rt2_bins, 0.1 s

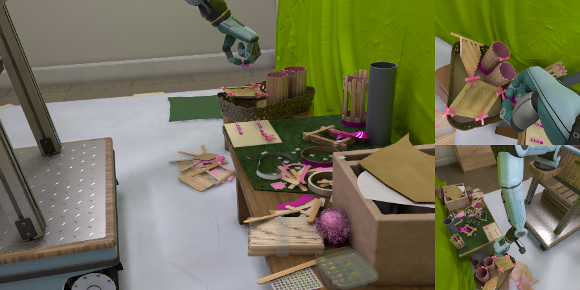R 748 187 100, -3 0 -100, 98 -19 -3, 0, tips 18 37 106, 19 55 107, 7 44 64, -10 41 58, -22 41 52. Camera 429 -1150 458, 16 91 -39, 98 -20 -5

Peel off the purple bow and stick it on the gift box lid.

0 129 134 115 128 126 125 255 128 128 128 128 128 128 128 128 128 128 128 128 128 128 128
